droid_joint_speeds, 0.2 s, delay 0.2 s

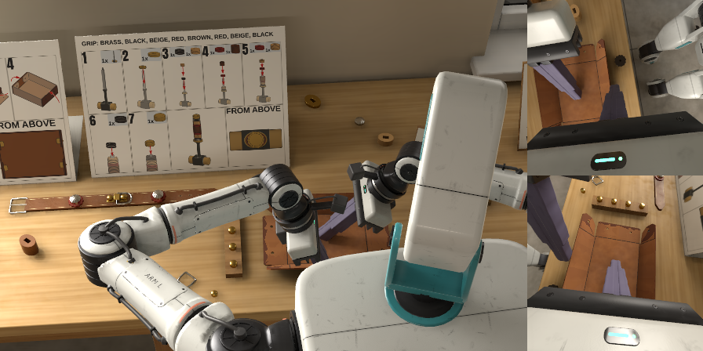R joints 63 27 -78 91 81 -57 -27, 484 35 20, 7 57 -82, 99 -11 1, 0. L joints 76 39 -88 113 86 -71 -24, 383 54 47, -5 -33 -94, -99 12 2, 0. Torso joints 333. Base. Camera -490 271 1407, 63 -7 -77, -14 -99 -2

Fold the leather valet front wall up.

[0.00, 0.00, 0.00, 0.01, 0.00, 0.00, 0.01, 1.00, 0.01, -0.15, 0.05, -0.36, 0.09, -0.04, -0.23, 1.00, -0.001, 0.000, 0.000, 0.00]
